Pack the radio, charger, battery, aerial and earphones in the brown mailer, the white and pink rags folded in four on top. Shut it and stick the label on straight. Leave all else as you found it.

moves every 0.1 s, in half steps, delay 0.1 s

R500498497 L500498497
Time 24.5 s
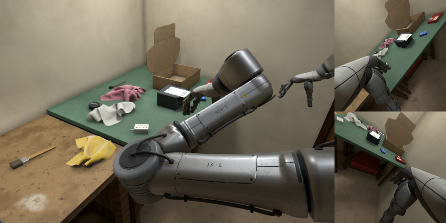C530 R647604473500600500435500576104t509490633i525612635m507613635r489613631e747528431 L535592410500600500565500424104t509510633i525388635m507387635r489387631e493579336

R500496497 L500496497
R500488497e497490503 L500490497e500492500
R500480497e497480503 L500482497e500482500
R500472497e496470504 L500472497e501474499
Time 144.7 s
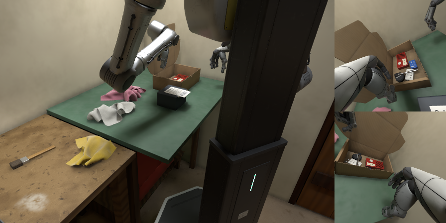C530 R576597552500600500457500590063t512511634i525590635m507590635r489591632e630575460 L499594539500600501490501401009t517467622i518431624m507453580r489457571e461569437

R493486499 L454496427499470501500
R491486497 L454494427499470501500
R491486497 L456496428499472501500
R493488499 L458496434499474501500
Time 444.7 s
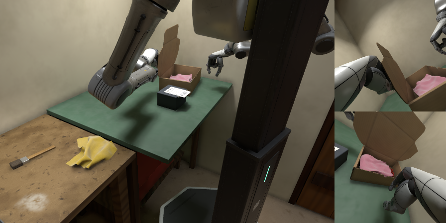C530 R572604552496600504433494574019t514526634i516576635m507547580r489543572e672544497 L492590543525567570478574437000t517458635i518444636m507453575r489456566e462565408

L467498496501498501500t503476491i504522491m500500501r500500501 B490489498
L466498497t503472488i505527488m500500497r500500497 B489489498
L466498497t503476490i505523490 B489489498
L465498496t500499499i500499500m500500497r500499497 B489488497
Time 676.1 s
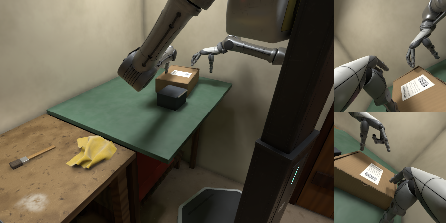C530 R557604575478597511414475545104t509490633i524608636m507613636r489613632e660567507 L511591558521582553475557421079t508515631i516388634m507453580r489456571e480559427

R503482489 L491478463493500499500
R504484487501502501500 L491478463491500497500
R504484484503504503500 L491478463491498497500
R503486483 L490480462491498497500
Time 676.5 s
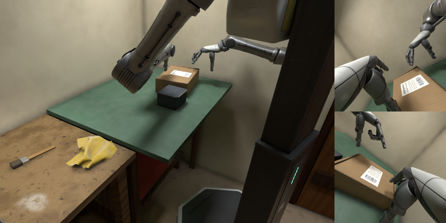C530 R558600573477597512415474546104t509490633i524608636m507613636r489613632e661567504 L508586550522585547477552418074t509510633i516388634m507453580r489456571e476559419

R503486483501502501500 L491480460491500497500
R504488482 L491482460492500500500
R504490482501502501500 L493484462493498499500
R504490482501504501500 L493486462493498499500
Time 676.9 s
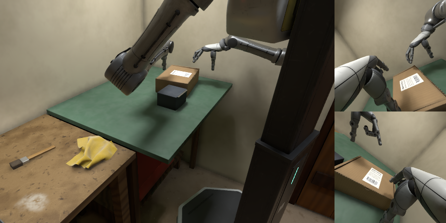C530 R559597569476596513416473547104t509490633i524608636m507613636r489613632e662568500 L506583541522588542479547414074t509510633i516388634m507453580r489456571e473557413

R506488480 L491488458493496499500
R506488480501502501500 L491488458494496500500
R504490482 L493490459494496500500
R506490483500502503500 L493490459496496499500
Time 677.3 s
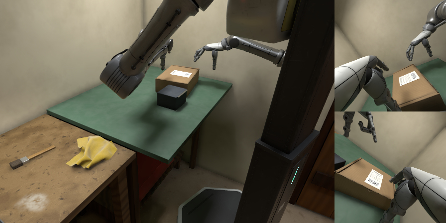C530 R560595566475596514417472548104t509490633i524608636m507613636r489613632e663568497 L504581533522589539481543412074t509510633i516388634m507453580r489456571e472556407

R506488483500502503500 L493492459496496499500
R504490482501502501500 L494494458494496500500
R504490482501502501500 L494494458494496500500
R504488482501502501500 L494496458494494500500
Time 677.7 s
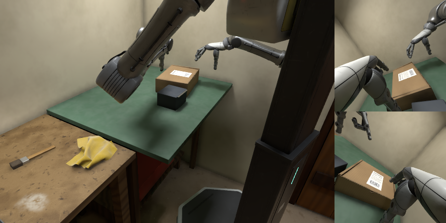C530 R561593562474595516419470550104t509490633i524608636m507613636r489613632e664569492 L502579523521591536485540409074t509510633i516388634m507453580r489456571e471556397

R504490482501502501500 L494496458496494501500
R506490483501502501500 L494496458496496501500
R506490483 L493496459494496500500
R506490483500502500500 L494496463496496499500
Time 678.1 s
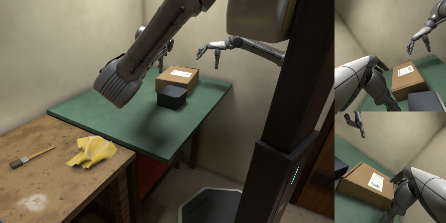C530 R562591559473595517420469550104t509490633i524608636m507613636r489613632e664569488 L501579515519592534488537408074t509510633i516388634m507453580r489456571e472555391

R503492486501502501500 L497496469497496500500
R503494489 L497496477
R503496491 L498498484
L500500492499500499500
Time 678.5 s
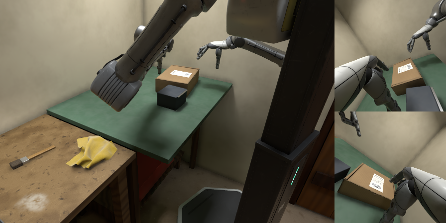C530 R562589556473595518420468551104t509490633i524608636m507613636r489613632e664569485 L499578509518593533490535407074t509510633i516388634m507453580r489456571e472554384

hold
hold
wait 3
R503498497 L503500500
hold
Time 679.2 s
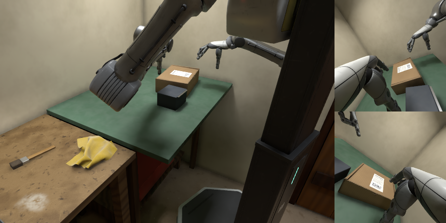C530 R562590556473595517420468551104t509490633i524608636m507613636r489613632e664569484 L499578508519593533490535407074t509510633i516388634m507453580r489456571e471554384

R501498499
hold
hold
hold
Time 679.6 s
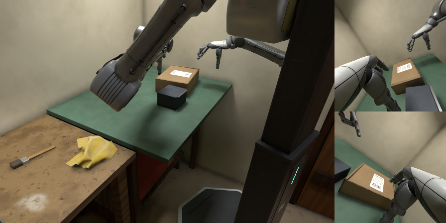C530 R562589556473595517420468551104t509490633i524608636m507613636r489613632e664569485 L500578509519593533490535407074t509510633i516388634m507453580r489456571e472554384

hold
hold
hold
hold
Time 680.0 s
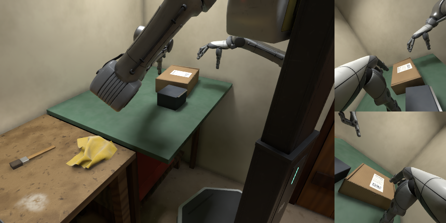C530 R562589556473595517420468551104t509490633i524608636m507613636r489613632e664569485 L500578509519593533490535407074t509510633i516388634m507453580r489456571e472554384

hold
hold
hold
hold
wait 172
done
